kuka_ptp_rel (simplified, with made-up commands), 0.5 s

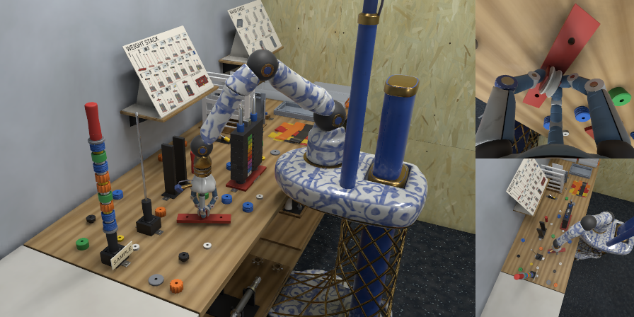R joints -50 46 -8 104 11 31 101, 392 323 46, 0 0 -100, 41 -91 0, 15, tips 0 -23 147, 8 8 142, -8 8 142. Torso joints 587. Base. Camera -309 1477 955, 39 -79 -46, -90 -44 0

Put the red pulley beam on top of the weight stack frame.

PTP_REL {A1 6.18, A2 -12.81, A3 2.05, A4 1.78, A5 -6.24, A6 10.46, A7 -17.09}
GRIP(0.0)
SET_thumb({thumb_x 0.0, thumb_y -1.6, thumb_z 2.2})
SET_index({index_x -14.7, index_y 5.8, index_z -5.9})
SET_middle({middle_x 12.8, middle_y 6.4, middle_z -5.0})
